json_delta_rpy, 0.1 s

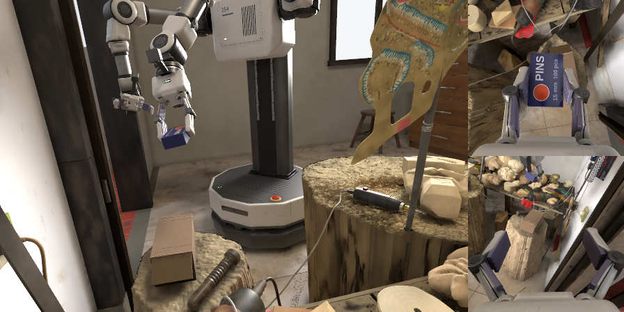R 585 -148 305, 56 83 -9, 81 -51 29, 96. L 768 223 282, 48 45 -75, 51 -84 -18, 44. Camera 1148 625 383, -79 -55 -29, -55 83 -7

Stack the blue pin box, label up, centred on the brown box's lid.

{"left": {"position": {"x": 7.6, "y": -3.5, "z": 1.1}, "rotation": {"roll": -1.1, "pitch": -2.7, "yaw": 2.1}, "grip": 0.44}}
